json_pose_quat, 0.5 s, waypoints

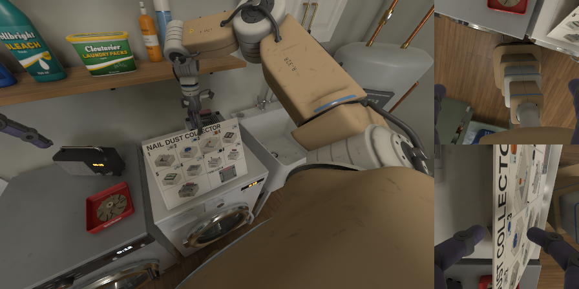R 466 -331 280, -6 2 -100, -95 30 7, 44, tips 0 -31 145, 0 29 146. L 398 95 486, 0 0 -100, 0 -100 0, 126, tips 0 75 146, 0 -74 147. Base. Head -45 44. Camera 75 -60 645, 51 -51 -70, -71 -71 0
{"right": {"position": [0.466, -0.331, 0.280], "rotation": [0.018, 0.592, -0.805, -0.029], "gripper": 0.044, "thumb": [0.000, -0.031, 0.145], "index": [0.000, 0.029, 0.146]}, "left": {"position": [0.398, 0.095, 0.486], "rotation": [0.001, -1.000, 0.000, 0.001], "gripper": 0.126, "thumb": [0.000, 0.075, 0.146], "index": [0.000, -0.074, 0.147]}, "base": [0.000, 0.000, 0.000], "head": [-0.784, 0.769]}

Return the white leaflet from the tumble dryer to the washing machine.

{"right": {"position": [0.467, -0.331, 0.301], "rotation": [0.018, 0.593, -0.805, -0.025], "thumb": [0.000, -0.032, 0.145], "index": [0.000, 0.030, 0.146]}}
